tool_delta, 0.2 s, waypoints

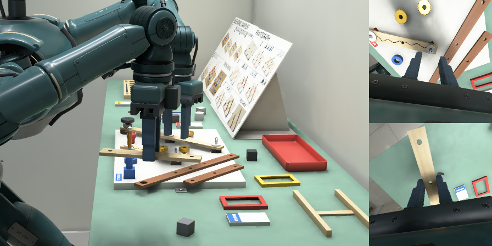R -49 303 989, -1 100 -1, 16 1 99, 24. L -11 366 1349, 0 100 1, 83 0 -56, 35. Base. Camera 442, 1 25 97, 100 -2 0

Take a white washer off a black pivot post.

R500500500500500500494 L500500502500500500500 B500500500
